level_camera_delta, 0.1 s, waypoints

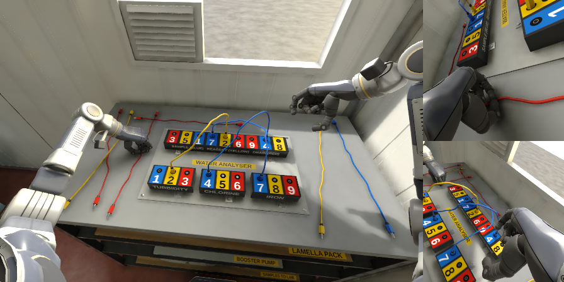R 246 335 383, -31 94 -16, -46 0 89, 39, tips 15 10 114, 15 84 116, 6 44 74, -10 40 66, -22 39 59. L -279 590 482, 0 100 -1, -95 0 -32, 0, tips 18 -38 107, 19 -52 108, 6 -44 68, -9 -40 60, -21 -39 55. Base. Camera 1386, 0 73 68, 100 0 0

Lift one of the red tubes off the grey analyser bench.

R500500500501502500501t500500500i501500500m500499499r500500499l500500500 L500492500500500500500t501493496i501506496m500500497r500500499l500500499 B500500500
